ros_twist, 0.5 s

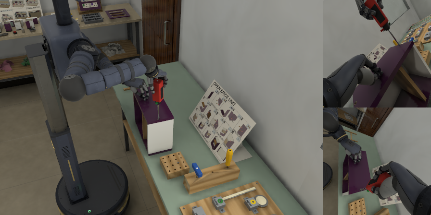R 322 -404 1293, 3 -2 -100, 73 68 1, 27, tips 13 26 124, 23 61 124, 3 75 126, -14 74 122, -28 65 109. L 345 -237 1120, 35 -36 -86, -58 63 -51, 0, tips 14 -48 121, 24 -50 125, 7 -55 127, -10 -41 63, -21 -40 57. Base. Camera -183 -1413 2086, 37 69 -63, 88 -47 1

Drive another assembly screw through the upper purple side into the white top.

right_twist: {linear: {x: -0.007, y: 0.001, z: -0.007}, angular: {x: 0.01, y: -0.02, z: 0.00}}
right_gripper: {position: 0.012}
right_thumb: {thumb_x: 0.000, thumb_y: 0.000, thumb_z: 0.000}
right_index: {index_x: 0.000, index_y: 0.000, index_z: 0.000}
right_middle: {middle_x: 0.000, middle_y: 0.000, middle_z: 0.000}
right_ring: {ring_x: 0.000, ring_y: 0.000, ring_z: 0.000}
right_little: {little_x: 0.000, little_y: 0.000, little_z: 0.000}
left_twist: {linear: {x: 0.000, y: 0.000, z: 0.000}, angular: {x: 0.00, y: 0.00, z: 0.00}}
left_gripper: {position: 0.000}
left_thumb: {thumb_x: 0.000, thumb_y: 0.000, thumb_z: 0.000}
left_index: {index_x: 0.000, index_y: 0.000, index_z: 0.000}
left_middle: {middle_x: 0.000, middle_y: 0.000, middle_z: 0.000}
left_ring: {ring_x: 0.000, ring_y: 0.000, ring_z: 0.000}
left_little: {little_x: 0.000, little_y: 0.000, little_z: 0.000}
cmd_vel: {linear: {x: 0.000, y: 0.000}, angular: {z: 0.000}}
